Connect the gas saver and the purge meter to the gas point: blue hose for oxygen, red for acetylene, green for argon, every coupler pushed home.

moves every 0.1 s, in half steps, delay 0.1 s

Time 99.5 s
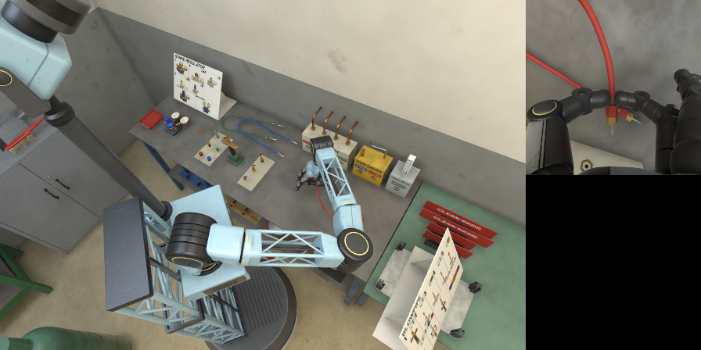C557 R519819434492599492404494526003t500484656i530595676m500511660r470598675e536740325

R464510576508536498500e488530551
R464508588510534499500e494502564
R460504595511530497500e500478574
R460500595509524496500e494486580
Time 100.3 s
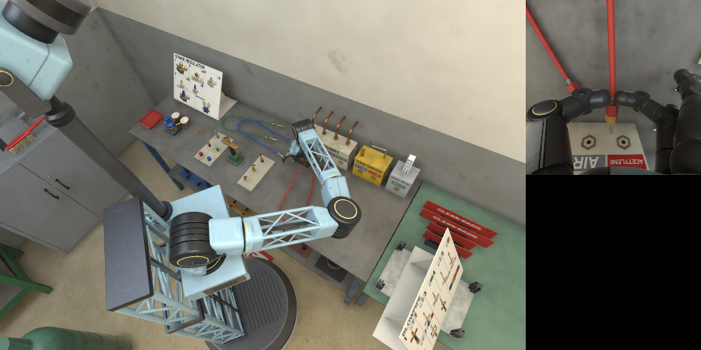C557 R504821469494600503419493558003t500484656i530595676m500511660r470598675e532741352

R485500526e494500522
Re499500506
hold
hold
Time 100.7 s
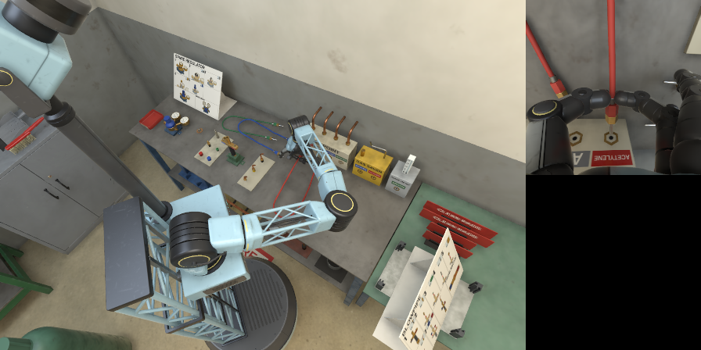C557 R501821473495600504420493560003t500484656i530595676m500511660r470598675e530741359

hold
Re509470505
Re515438514
R500498500e517422515
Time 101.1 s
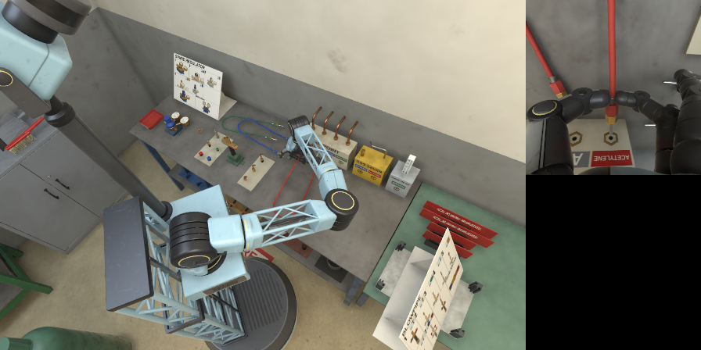C557 R501821473495600504420493559003t500484656i530595676m500511660r470598675e531739359

Re513422517
Re510420518
Re507420520
Re502424524
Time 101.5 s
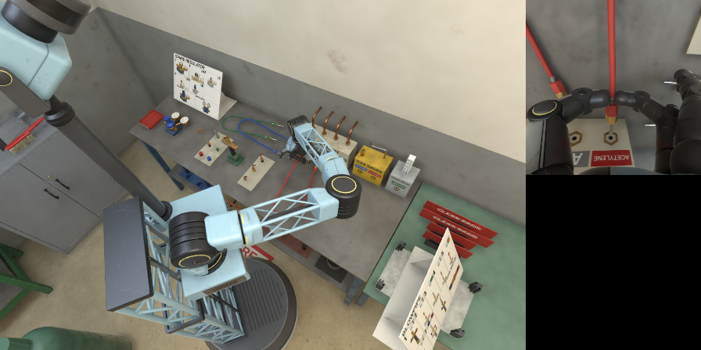C557 R501821473495600504420493559003t500484656i530595676m500511660r470598675e534718364

Re498422527
Re497424528
R498498499
hold
